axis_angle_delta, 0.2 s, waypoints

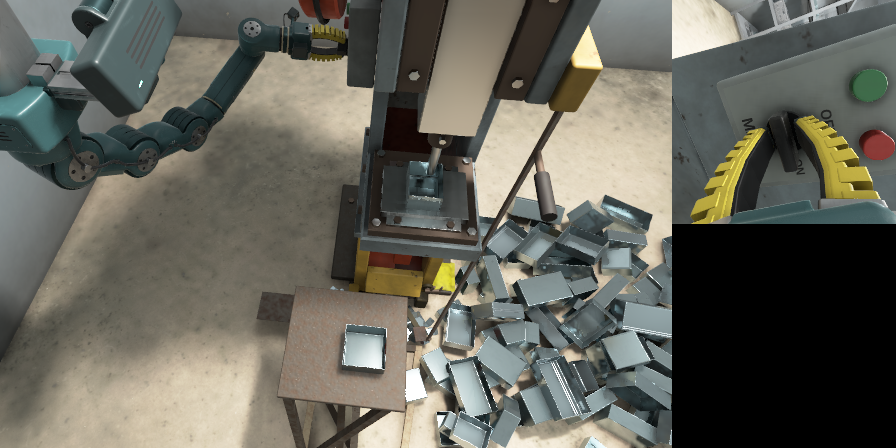R 476 514 405, 98 15 -14, 14 -1 99, 26. Camera 557 -499 1109, -5 54 -84, 99 10 1

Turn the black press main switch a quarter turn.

position: 0.0 0.1 0.0; rotation: 0.65 0.10 0.76 0.4; gripper: 4.0
